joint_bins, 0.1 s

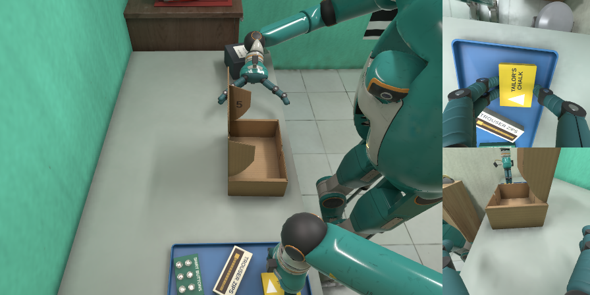R joints 22 52 -28 95 122 -59 6, 400 -146 857, 6 93 -36, 100 -6 1, 126, tips 0 -102 126, 12 102 129, -12 103 128. L joints 38 77 -45 108 76 -77 -49, 386 379 821, 2 -1 -100, -6 100 -1, 50, tips 0 34 145, 12 -33 146, -12 -33 147. Torso joints 486. Base. Camera 514 585 1500, -1 -65 -76, -100 2 0

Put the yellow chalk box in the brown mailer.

130 125 125 128 125 131 131 255 128 128 128 128 128 128 128 128 128 129 129 129 130 130 126 129 71 128 128 128 128 128 128 128 128 128 128 128 128 128
